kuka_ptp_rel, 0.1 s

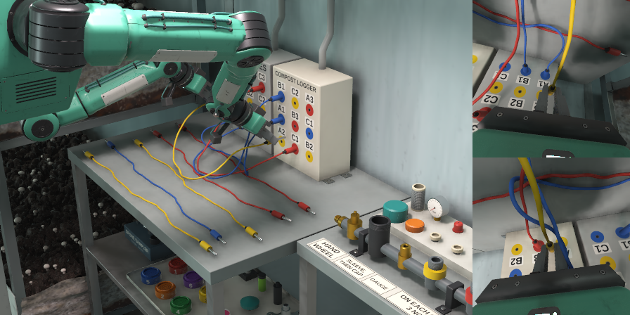R joints 80 3 -128 74 -148 53 -69, 711 20 952, 71 1 -71, -1 100 0, 13. L joints 13 12 -11 100 0 -68 21, 673 271 998, 70 8 -71, -12 99 0, 13. Torso joints 855. Base. Camera -375 -1595 1800, 47 78 -42, 85 -53 -3

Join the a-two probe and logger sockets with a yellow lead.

R: PTP_REL {A1 -0.85, A2 -1.27, A3 0.07, A4 -1.71, A5 0.22, A6 -0.10, A7 -0.23}
R: GRIP(0.0)
L: PTP_REL {A1 0.84, A2 0.29, A3 -0.36, A4 -1.16, A5 1.53, A6 0.74, A7 -1.33}
L: GRIP(0.3)
